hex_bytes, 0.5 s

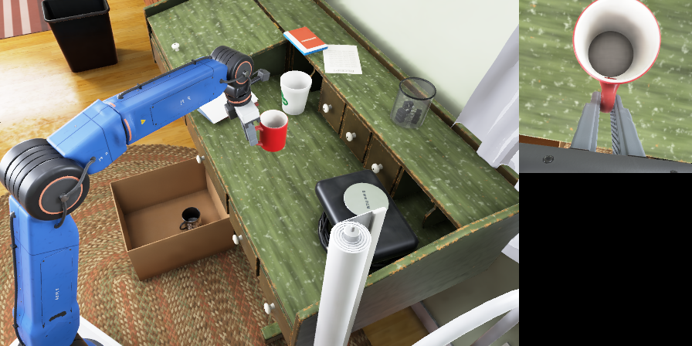R -10 852 884, 19 98 9, 43 0 -90, 15. Camera 1732, 1 75 66, 100 -2 0

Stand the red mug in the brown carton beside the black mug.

7537997A18117ED7A3FFF
